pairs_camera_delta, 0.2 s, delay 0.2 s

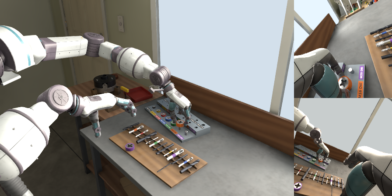R -119 86 996, 31 68 66, 81 -56 19, 119, tips 21 -14 152, 30 130 154, 6 130 154. L 169 118 1397, 6 90 43, -87 -16 47, 20, tips 21 -30 153, 23 -85 155, 9 -55 79. Base. Camera 790, -5 -90 -44

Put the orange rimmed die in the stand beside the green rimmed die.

R: position x=+0 y=+0 z=+0 thumb thumb_x=+0 thumb_y=+0 thumb_z=+0 index index_x=+0 index_y=+0 index_z=+0 middle middle_x=+0 middle_y=+0 middle_z=+0 | L: position x=-2 y=+4 z=+3 grip=-15 thumb thumb_x=+2 thumb_y=-19 thumb_z=-4 index index_x=+3 index_y=+18 index_z=-4 middle middle_x=+0 middle_y=+1 middle_z=+1 | base forward=+0 left=+0 turn_left=+0.0
